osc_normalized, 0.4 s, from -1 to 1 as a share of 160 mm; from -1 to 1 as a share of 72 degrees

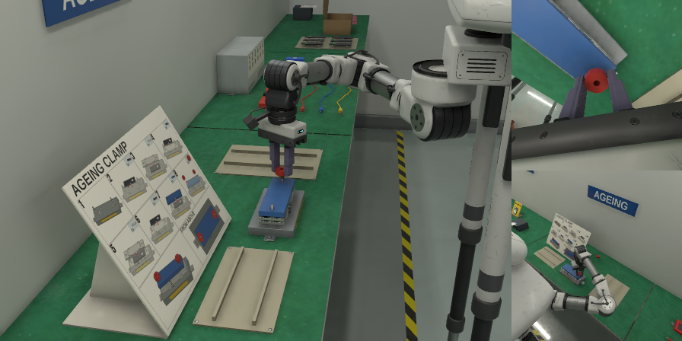R 585 13 86, 0 0 -100, 84 -54 0, 30. Base. Camera 361 1310 657, 20 -89 -40, -98 -21 -2

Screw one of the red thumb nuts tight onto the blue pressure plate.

[-0.014, -0.009, -0.016, 0.000, 0.000, 0.000, 0.66, 0.000, 0.000, 0.000]
